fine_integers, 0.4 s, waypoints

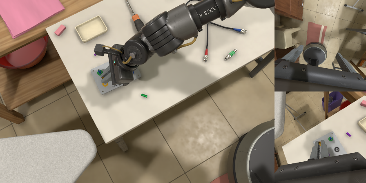R 631 -673 881, 54 -20 -82, -34 -94 0, 7. L 528 -3 947, 0 0 -100, 0 -100 0, 110. Camera 674 -353 1671, -13 -28 -95, -87 49 -2
63095,-67321,88091,28555,-5083,9031,716,52756,-305,94697,-31408,8,8,11000

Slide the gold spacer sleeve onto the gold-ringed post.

63101,-67351,87672,28559,-5084,9021,16,52753,-297,94697,-31410,6,9,11000
